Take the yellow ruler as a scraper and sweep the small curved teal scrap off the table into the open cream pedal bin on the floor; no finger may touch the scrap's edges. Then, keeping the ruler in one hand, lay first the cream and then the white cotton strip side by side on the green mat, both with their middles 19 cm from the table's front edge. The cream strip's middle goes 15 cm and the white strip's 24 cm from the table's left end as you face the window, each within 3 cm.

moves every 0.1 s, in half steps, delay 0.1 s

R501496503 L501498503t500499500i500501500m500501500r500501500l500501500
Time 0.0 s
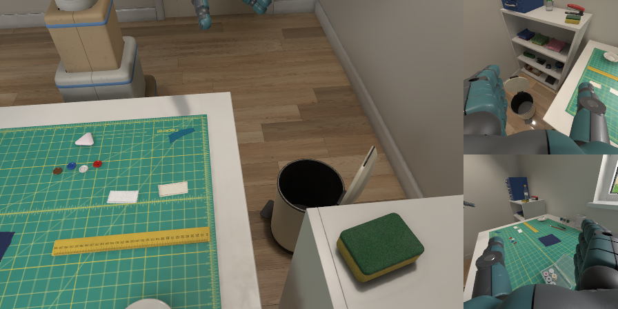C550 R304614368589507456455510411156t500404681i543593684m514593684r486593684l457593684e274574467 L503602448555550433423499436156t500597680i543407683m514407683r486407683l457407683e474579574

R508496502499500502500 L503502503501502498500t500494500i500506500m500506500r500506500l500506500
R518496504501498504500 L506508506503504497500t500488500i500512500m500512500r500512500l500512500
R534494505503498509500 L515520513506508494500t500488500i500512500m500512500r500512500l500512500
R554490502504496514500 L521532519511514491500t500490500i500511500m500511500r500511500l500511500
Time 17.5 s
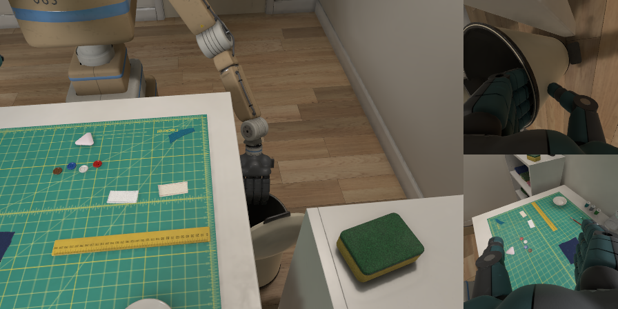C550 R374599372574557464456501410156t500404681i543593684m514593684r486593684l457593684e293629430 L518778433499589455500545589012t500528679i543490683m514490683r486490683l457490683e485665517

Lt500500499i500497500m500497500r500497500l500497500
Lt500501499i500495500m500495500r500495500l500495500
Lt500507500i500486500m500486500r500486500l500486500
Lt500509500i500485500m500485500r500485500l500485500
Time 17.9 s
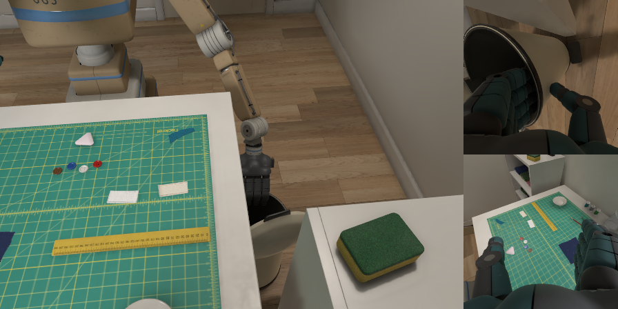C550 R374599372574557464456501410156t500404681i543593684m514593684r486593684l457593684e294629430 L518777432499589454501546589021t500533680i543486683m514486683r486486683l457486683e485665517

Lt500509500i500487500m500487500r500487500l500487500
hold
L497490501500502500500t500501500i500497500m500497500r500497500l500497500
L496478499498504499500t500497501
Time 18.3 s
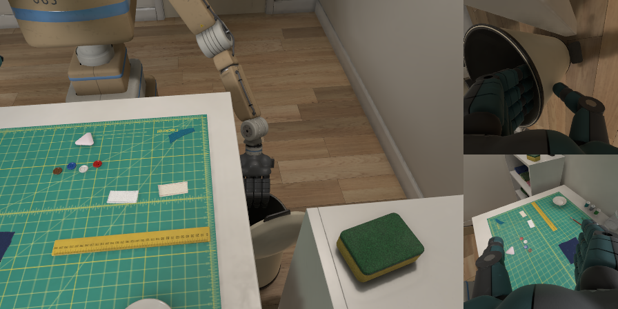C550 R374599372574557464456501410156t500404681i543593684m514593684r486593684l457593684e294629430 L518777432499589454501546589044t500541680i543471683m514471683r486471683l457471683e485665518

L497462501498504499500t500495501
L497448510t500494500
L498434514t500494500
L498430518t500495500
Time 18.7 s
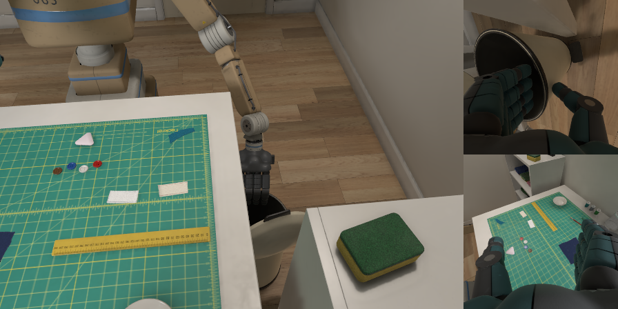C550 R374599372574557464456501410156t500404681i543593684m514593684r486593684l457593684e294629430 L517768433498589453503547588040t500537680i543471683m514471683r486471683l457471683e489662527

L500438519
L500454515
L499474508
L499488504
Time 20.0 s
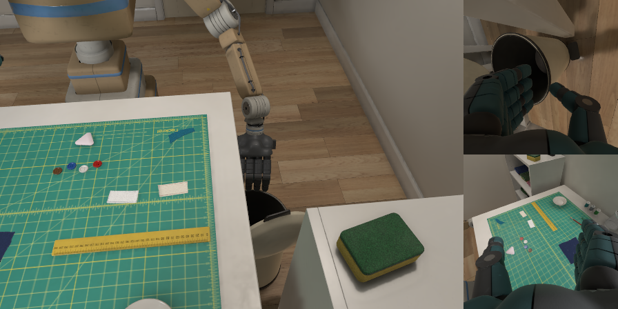C550 R374599372574557464456501410156t500404681i543593684m514593684r486593684l457593684e294628432 L518757436498588453503547588036t500533680i543471683m514471683r486471683l457471683e491656534

Re514492521 Le482480469
Re514490521 Le483476467
Re514490521 Le484476465
Re515488519 L500496500e486476466
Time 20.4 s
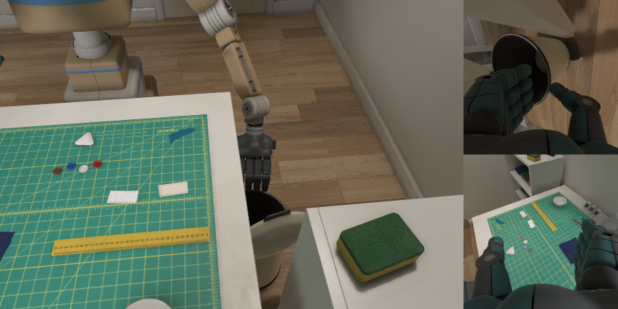C550 R374599372574557464456501410156t500404681i543593684m514593684r486593684l457593684e296626437 L518757436498588453503547588036t500533680i543471683m514471683r486471683l457471683e488651529

Re514490517 Le487478467
R497496501e513490512 Le490480472
R497494501e510492507 L499494502e492486479
Re508494502 Le496492486
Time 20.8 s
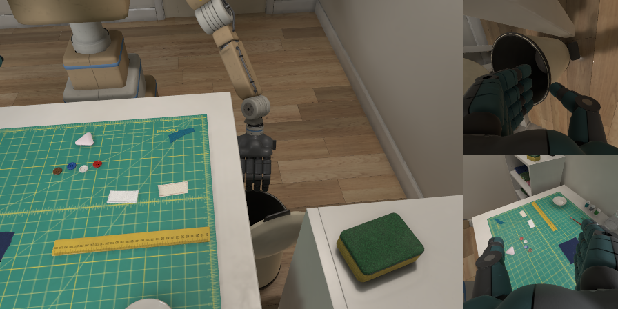C550 R374599372574557464456501410156t500404681i543593684m514593684r486593684l457593684e297624441 L518757436498588453503547588036t500533680i543471683m514471683r486471683l457471683e485646523

hold
hold
hold
hold
L503484499496502499500t500505500i500494500m500494500r500494500l500494500
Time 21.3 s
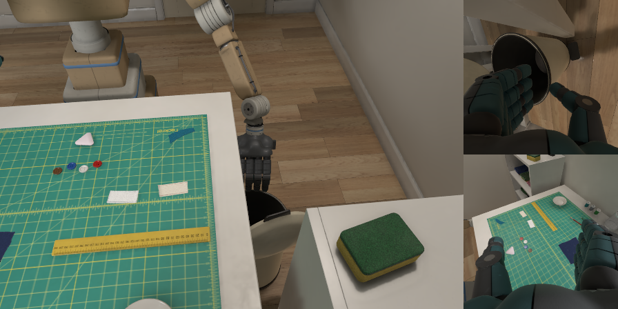C550 R374599372574557464456501410156t500404681i543593684m514593684r486593684l457593684e297623442 L518757436498588453503547588036t500533680i543471683m514471683r486471683l457471683e485645522

L504470493493506502500t500511500i500489500m500489500r500489500l500489500
L511452487488512505500t500516500i500484500m500484500r500484500l500484500
L515432480482518505500t500519500i500483500m500483500r500483500l500483500
L520416477477522505500t500514500
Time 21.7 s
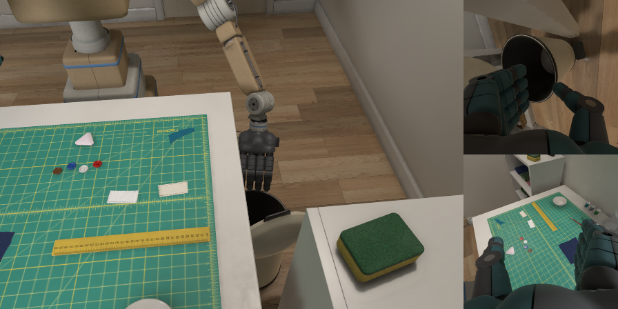C550 R374599372574557464456501410156t500404681i543593684m514593684r486593684l457593684e297623442 L519749434493585448508553585058t500543680i543458683m514458683r486458683l457458683e488643524

L521406473474524509500
L522400469474526509500t500505500
L524400470474526509500
L524400470474526511500
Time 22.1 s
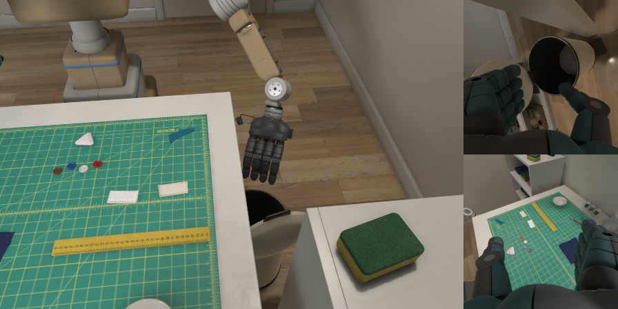C550 R374599372574557464456501410156t500404681i543593684m514593684r486593684l457593684e297623442 L524729427478574436519568571078t500553680i543449683m514449683r486449683l457449683e497636527

L524402472474524511500
L523400467472524508500
L520400469475522507500
L513400466481512507500
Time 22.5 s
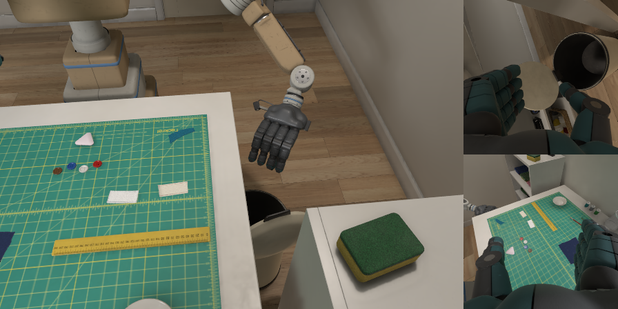C550 R374599372574557464456501410156t500404681i543593684m514593684r486593684l457593684e297623442 L530706420460557428526582550079t500554680i543449683m514449683r486449683l457449683e507627520

L505402464486500504500
L496408465493486502500
L488410465500476500500
L480410462504470499500
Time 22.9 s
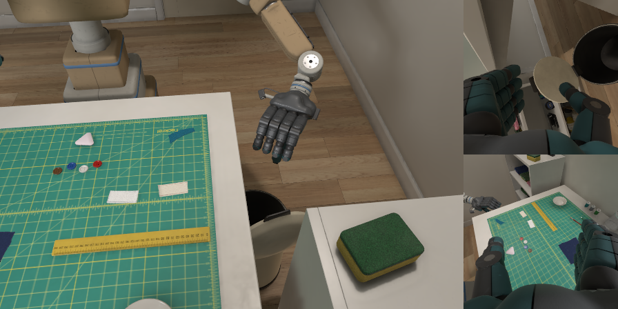C550 R374599372574557464456501410156t500404681i543593684m514593684r486593684l457593684e297623442 L530689412463552423522585547079t500554680i543449683m514449683r486449683l457449683e511622525

L479410462504466499500
L482418465504468499500
L484430470503474499500
L486436472503476499500
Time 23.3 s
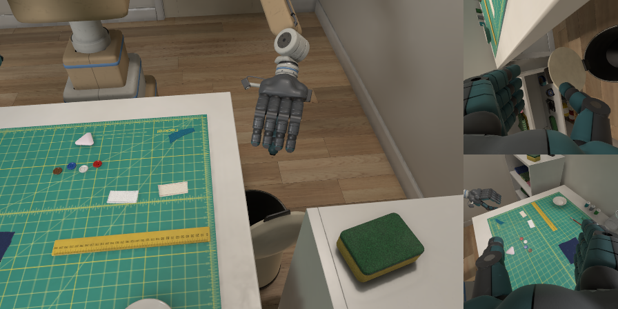C550 R374599372574557464456501410156t500404681i543593684m514593684r486593684l457593684e297623442 L527671404483556419511583555079t500554680i543449683m514449683r486449683l457449683e517611535

L487436475503476499500
L488436473503476499500
L486436472504476499500
L480432464503474499500
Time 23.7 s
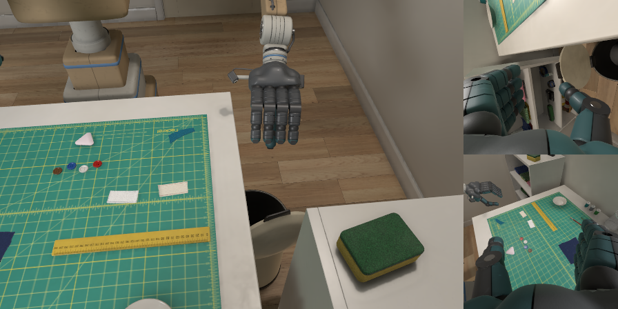C550 R374599372574557464456501410156t500404681i543593684m514593684r486593684l457593684e297623442 L525658397498559419502581559079t500554680i543449683m514449683r486449683l457449683e520604534

L473430458503472499500
L461440450501478498500
L447458443498486499500
L432476436
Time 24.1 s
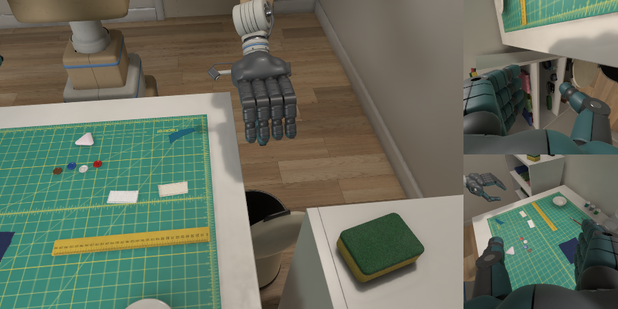C550 R374599372574557464456501410156t500404681i543593684m514593684r486593684l457593684e297623442 L518645387512560421492580559079t500554680i543449683m514449683r486449683l457449683e520608524

L425488432496500499500
L423494432496504499500
L421496433496504499500
L419494432496504499500
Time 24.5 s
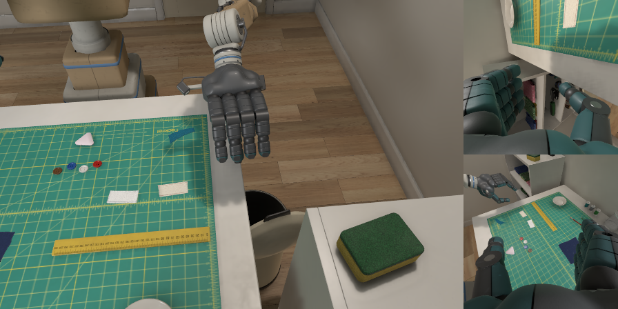C550 R374599372574557464456501410156t500404681i543593684m514593684r486593684l457593684e297623442 L499643369512558420492581558079t500554680i543449683m514449683r486449683l457449683e501630501

L421494433496502501500
L421494431496502501500
L422496433496504499500
R499496504 L421494433496504499500
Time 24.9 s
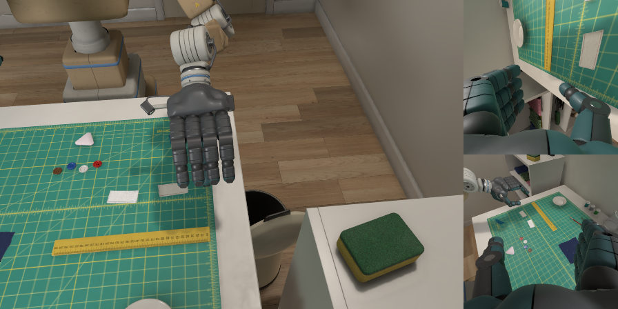C550 R374599372574557464456501410156t500404681i543593684m514593684r486593684l457593684e297623442 L482643353510557418494582556079t500554680i543449683m514449683r486449683l457449683e481638484

L421494433496502501500
L422494433494502500500
L424496434
L431496438496502499500
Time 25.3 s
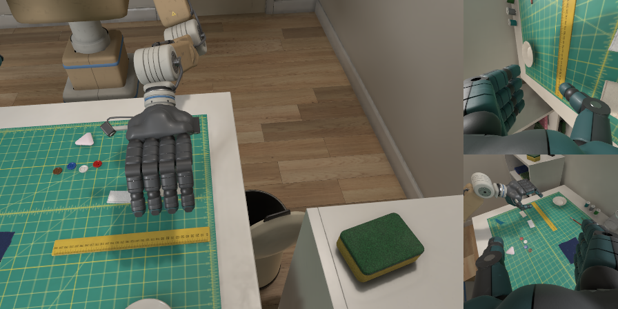C550 R374599372574557464456501410156t500404681i543593684m514593684r486593684l457593684e297623442 L464643338508555417495584554079t500554680i543449683m514449683r486449683l457449683e463638470

L439496447496504499500
L457498463
L476496478
L492496491497500501500
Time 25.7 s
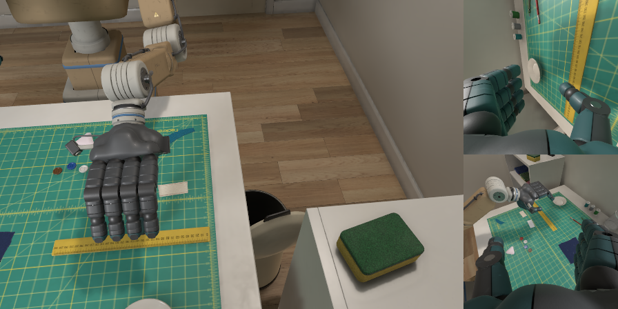C550 R373599372574557464456501410156t500404681i543593684m514593684r486593684l457593684e297623442 L453642328507554416497584553079t500554680i543449683m514449683r486449683l457449683e454635463

L500496500
hold
hold
hold
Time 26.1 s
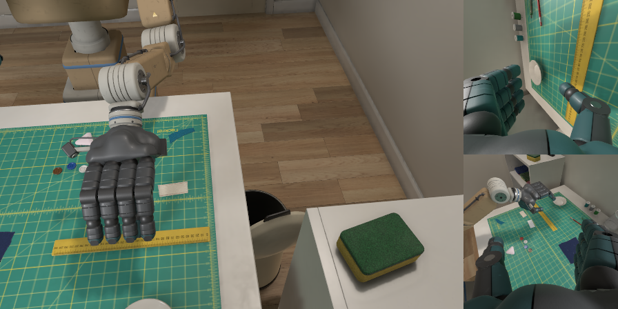C550 R374599372574557464456501410156t500404681i543593684m514593684r486593684l457593684e297623442 L453642328507553415496585553079t500554680i543449683m514449683r486449683l457449683e454635463

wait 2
L503498505
hold
L503498503
hold
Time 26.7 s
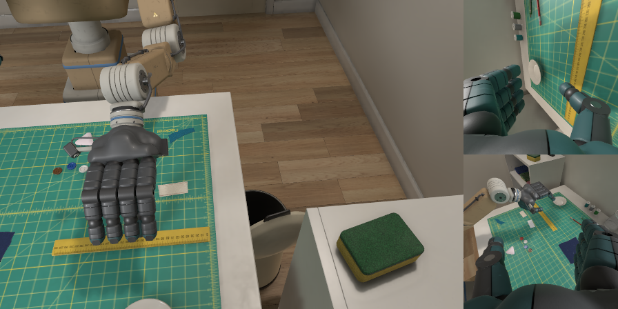C550 R374599372574557464456501410156t500404681i543593684m514593684r486593684l457593684e297623442 L454643328507553415496585553079t500554680i543449683m514449683r486449683l457449683e455636463

hold
L499500502
L499512502
L501524503
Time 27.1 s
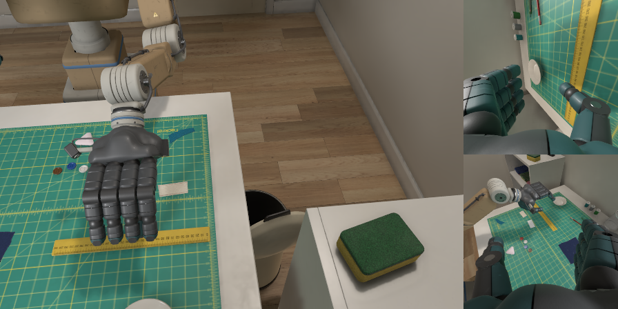C550 R374599372574557464456501410156t500404681i543593684m514593684r486593684l457593684e297623442 L454643328507553415496585553079t500554680i543449683m514449683r486449683l457449683e455636463

L502530501
L502526501
L501516503
L501512504
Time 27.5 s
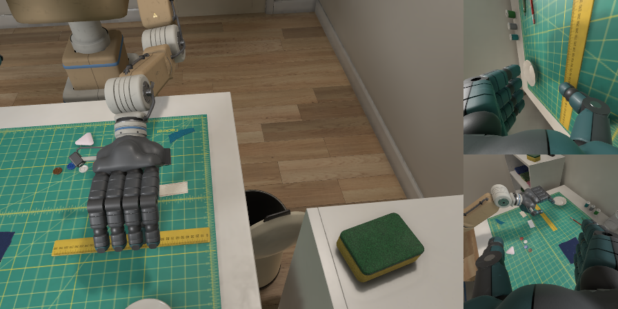C550 R374599372574557464456501410156t500404681i543593684m514593684r486593684l457593684e297623442 L454649328507552415496585552077t500552680i543449683m514449683r486449683l457449683e454637464

L501508503t500503500
Lt500505500
Lt500506500
L503504503t500507500
L510504503499500502500t500508500
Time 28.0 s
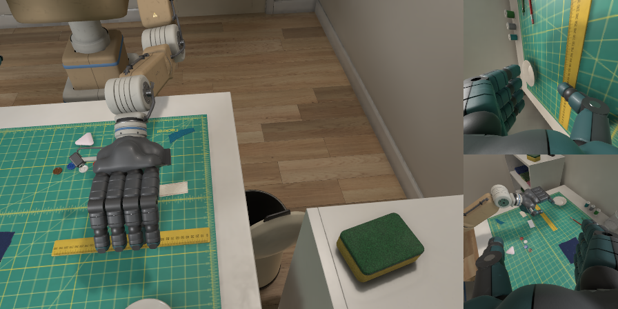C550 R373599372574557464456501410156t500404681i543593684m514593684r486593684l457593684e297623442 L454649328507553415496585553075t500550680i543449683m514449683r486449683l457449683e454637464

L520504504t500509501
L536504507
L546506508t500509501
L552508508t500509500
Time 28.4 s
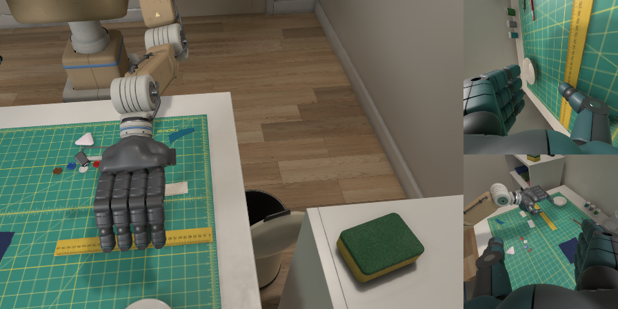C550 R373599372574557464456501410156t500404681i543593684m514593684r486593684l457593684e297623442 L459649328506553415496585552077t500552680i543449683m514449683r486449683l457449683e459636465

L554508509t500509500
L554508509
L554508509t500509500
L554506509t500510500
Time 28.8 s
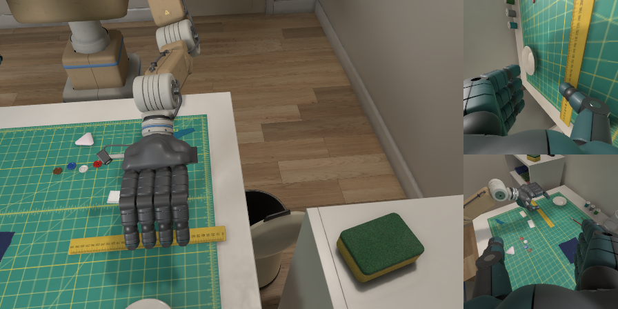C550 R373599372574557464456501410156t500404681i543593684m514593684r486593684l457593684e297623442 L469649329506553415495585552078t500553680i543449683m514449683r486449683l457449683e467634466

L554506509
L554506509501500498500
L554506509
L554506509
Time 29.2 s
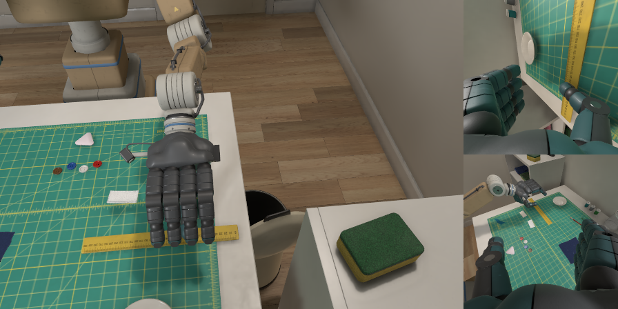C550 R374599372574557464456501410156t500404681i543593684m514593684r486593684l457593684e297623442 L480649330506553415495585553079t500554681i543449683m514449683r486449683l457449683e474632468

L552506508
L552506508
L546506508
L533506508
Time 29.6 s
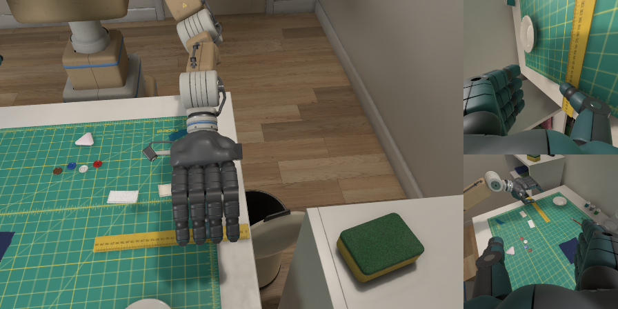C550 R374599372574557464456501410156t500404681i543593684m514593684r486593684l457593684e297623442 L489648330506553415495585553080t500555681i543449683m514449683r486449683l457449683e479630468

L521506507
L511506506
hold
hold
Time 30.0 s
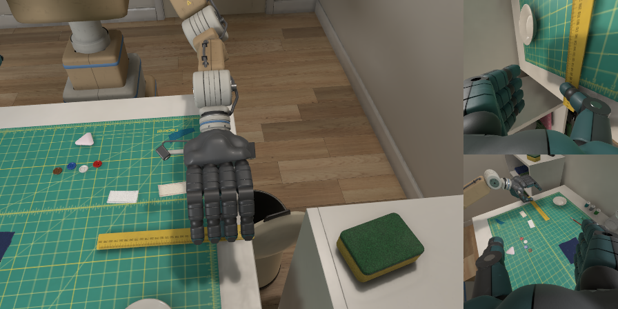C550 R374599372574557464456501410156t500404681i543593684m514593684r486593684l457593684e297623442 L494648331506553415496585552080t500555681i543449683m514449683r486449683l457449683e482628469

L499496502500500500500
L497492503t500507499
L491488503
L465486504
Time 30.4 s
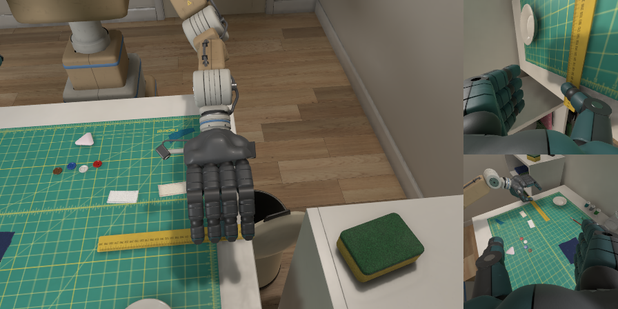C550 R374599372574557464456501410156t500404681i543593684m514593684r486593684l457593684e297623442 L494648331506553415495585553084t500559680i543449683m514449683r486449683l457449683e482628469

L439482500t500502500
L420484495t500497500
L416488494t500494500
L432494495
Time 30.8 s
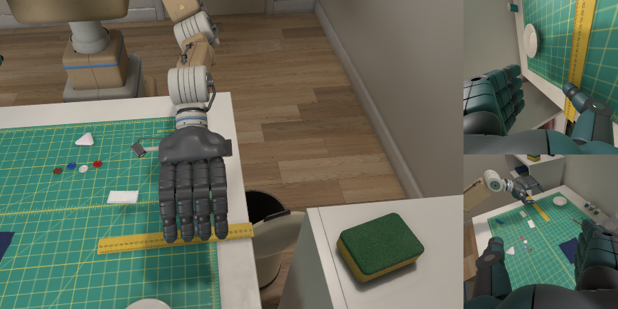C550 R374599372574557464456501410156t500404681i543593684m514593684r486593684l457593684e297623442 L481646330506553415496585553085t500560680i543449683m514449683r486449683l457449683e476631468

L454494498
L477496501
L493496502
hold
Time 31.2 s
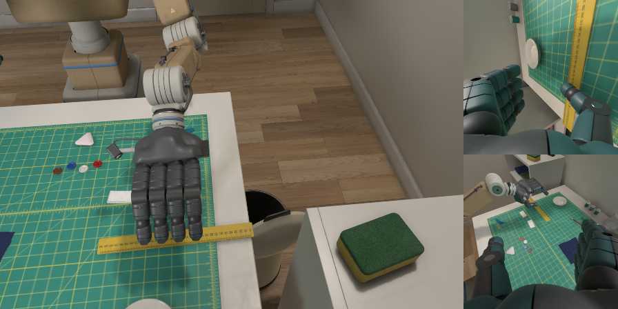C550 R374599372574557464456501410156t500404681i543593684m514593684r486593684l457593684e297623442 L472645329506553415496585553081t500556680i543449683m514449683r486449683l457449683e469633466

hold
hold
hold
L497496503
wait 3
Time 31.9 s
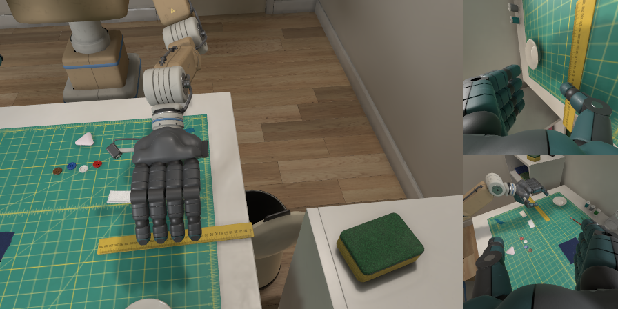C550 R374599372574557464456501410156t500404681i543593684m514593684r486593684l457593684e297623442 L472645329506553415496585553080t500556680i543449683m514449683r486449683l457449683e469633466

L499502502
L500510500
L500518500
L499518502
L499516502
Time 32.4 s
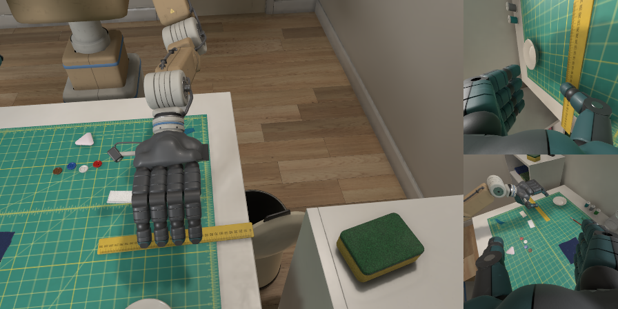C550 R374599372574557464456501410156t500404681i543593684m514593684r486593684l457593684e297623442 L472648329506553415496585553080t500555680i543449683m514449683r486449683l457449683e468634466

Lt500500501
Lt500502501
L502504501t500504501
Lt500506501
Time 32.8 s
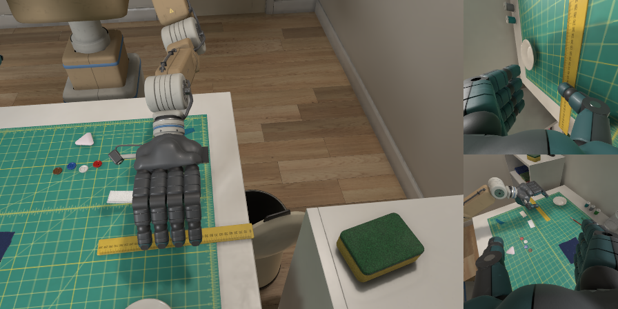C550 R374599372574557464456501410156t500404681i543593684m514593684r486593684l457593684e297623442 L472649329506553415496585553075t500550680i543449683m514449683r486449683l457449683e468634466

hold
L503504503t500507501
L505504504t500508501
L513504504
L523504505t500508500
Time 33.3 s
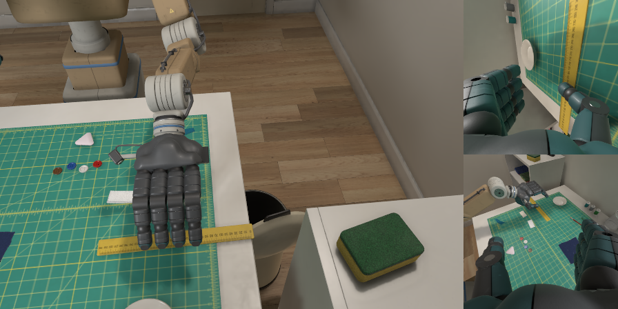C550 R374599372574557464456501410156t500404681i543593684m514593684r486593684l457593684e297623442 L472649329506553415496585553076t500552681i543449683m514449683r486449683l457449683e468634466

L529506507t500508500
L531506508t500508500
L533506508t500509500
L533506508
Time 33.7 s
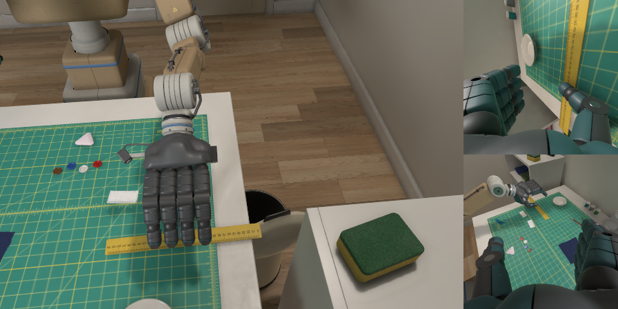C550 R374599372574557464456501410156t500404681i543593684m514593684r486593684l457593684e297623442 L477649329506553415495585552077t500553681i543449683m514449683r486449683l457449683e471633467

L533506508
L533506508t500509499
L531506508
L531506508t500509499
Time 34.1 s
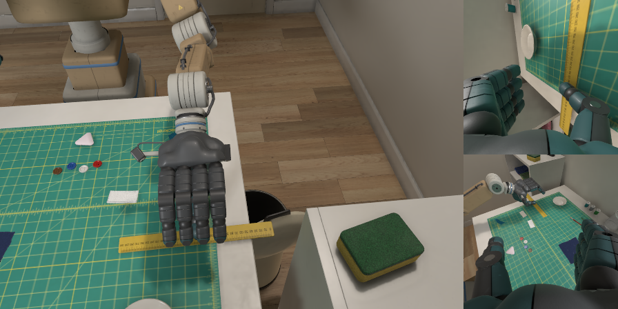C550 R374599372574557464456501410156t500404681i543593684m514593684r486593684l457593684e297623442 L483649330506552415495585552079t500554681i543449683m514449683r486449683l457449683e475632468

L525506508
L519506506
Lt500508500
hold
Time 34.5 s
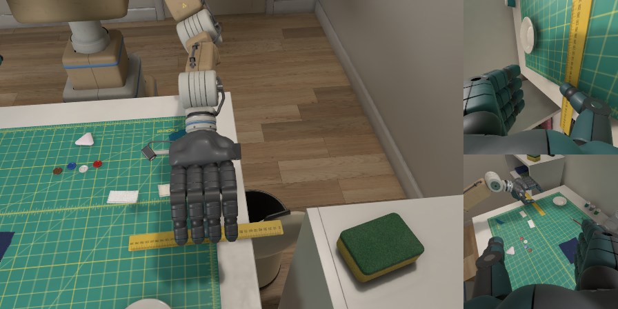C550 R374599372574557464456501410156t500404681i543593684m514593684r486593684l457593684e297623442 L488648330506553415495585552080t500555680i543449683m514449683r486449683l457449683e478630469

L505508506
Lt500507500
hold
L501496503t500497500i500505500m500505500r500505500l500505500
L505494506t500490500i500511500m500511500r500511500l500511500
L515492513499500497500t500488500i500512500m500512500r500512500l500512500
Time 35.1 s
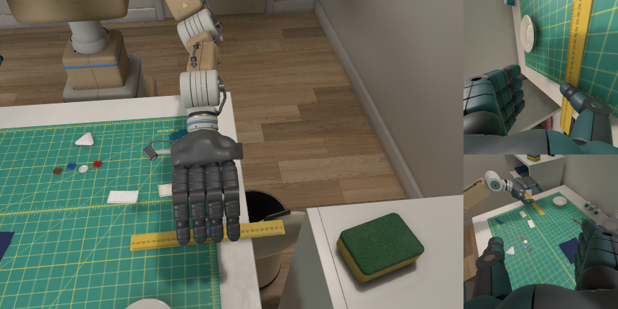C550 R374599372574557464456501410156t500404681i543593684m514593684r486593684l457593684e297623442 L488648330506553415495585553078t500555680i543451683m514451683r486451683l457451683e479630468

L532488525496500499500t500488500i500512500m500512500r500512500l500512500
L551490539492500499500t500488500i500512500m500512500r500512500l500512500
L568502549490500499500t500488500i500505500m500505500r500505500l500505500
R499498502 L579514555490500497500t500490500i500505500m500505500r500505500l500505500
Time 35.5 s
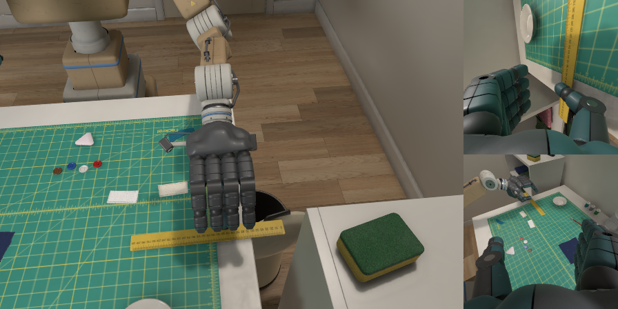C550 R374599372574557464456501410156t500404681i543593684m514593684r486593684l457593684e297623442 L497648337507550414496587550050t500542680i543466684m514466684r486466684l457466684e485631474

L583516556488502498500t500496500
L575518553490502499500i500502500m500502500r500502500l500502500
L561526547492500498500t500498500
L540534532494498498500t500490498i500504499m500504499r500504499l500504499
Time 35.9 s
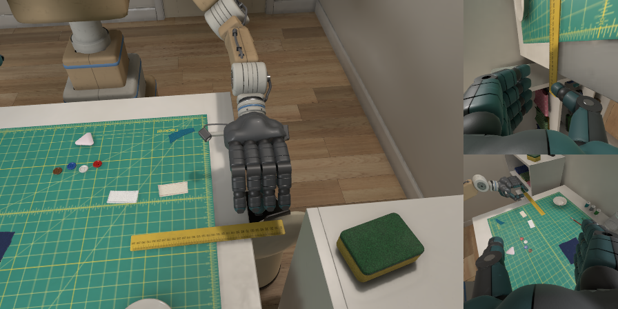C550 R374599372574557464456501410156t500404681i543593684m514593684r486593684l457593684e297623442 L516653349507542410498591542041t500536680i543469683m514469683r486469683l457469683e497630491

L519548519t500499500i500501500m500501500r500501500l500501500
L504544501498500499500t500494498i500503499m500503499r500503499l500503499
L499530483t500501500i500499500m500499500r500499500l500499500
R497496503 L499510470
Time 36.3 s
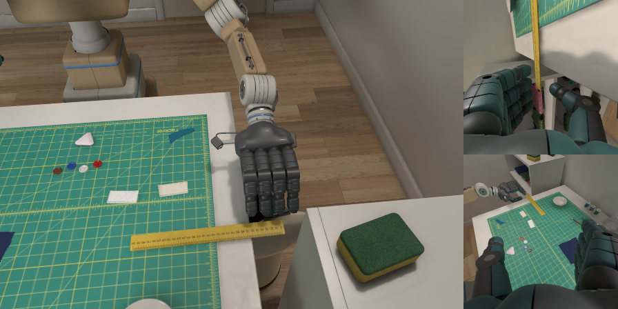C550 R374599372574557464456501410156t500404681i543593684m514593684r486593684l457593684e297623442 L519663350507541409498591541035t500532679i543471683m514471683r486471683l457471683e496632493

L499500462t500502501
L501496465
L500494475
L500496487
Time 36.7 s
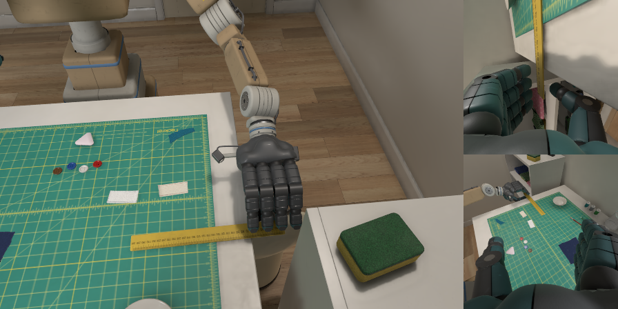C550 R374599372574557464456501410156t500404681i543593684m514593684r486593684l457593684e297623442 L520664342507541409498591541037t500533680i543470683m514470683r486470683l457470683e493630484

L497494495
hold
hold
hold
hold
